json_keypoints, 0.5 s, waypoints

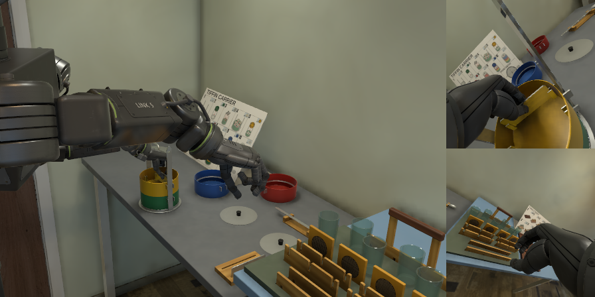R 544 -141 421, 20 4 -98, 96 21 21, 19, tips 13 24 105, 20 55 106, 6 55 106, -8 33 56, -18 33 50. L 298 580 101, 14 7 -99, -79 -59 -16, 0, tips 13 -34 104, 19 -44 106, 6 -44 105, -9 -35 47, -18 -35 43. Base. Camera 503 -918 820, 0 93 -38, 100 1 2
{"right": {"points": [519.4, -146.1, 538.0, 525.4, -145.3, 416.6, 562.3, -137.4, 424.6], "thumb": [12.6, 23.7, 104.6], "index": [20.0, 54.9, 105.6], "middle": [5.7, 54.9, 105.8], "ring": [-8.2, 33.5, 55.6], "little": [-17.9, 32.9, 50.3]}, "left": {"points": [280.9, 570.8, 219.2, 290.0, 573.6, 99.1, 305.9, 585.4, 102.3], "thumb": [12.9, -33.6, 104.0], "index": [19.1, -43.6, 105.6], "middle": [5.9, -43.6, 104.8], "ring": [-8.7, -35.0, 47.0], "little": [-18.1, -34.7, 42.5]}, "base": [0.0, 0.0, 0.000]}

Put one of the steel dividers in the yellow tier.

{"right": {"points": [519.2, -146.2, 538.1, 525.3, -145.3, 416.8, 561.9, -137.4, 424.7], "thumb": [12.7, 24.0, 104.6], "index": [19.9, 55.1, 105.6], "ring": [-8.2, 33.4, 55.5], "little": [-17.8, 33.0, 50.3]}, "left": {"points": [281.1, 570.4, 210.8, 290.2, 573.3, 90.8, 306.0, 585.1, 93.9], "thumb": [15.7, -54.5, 94.2], "index": [17.1, -33.1, 100.1], "middle": [4.3, -33.2, 99.1], "ring": [-8.9, -35.2, 46.7], "little": [-17.8, -34.7, 42.5]}}
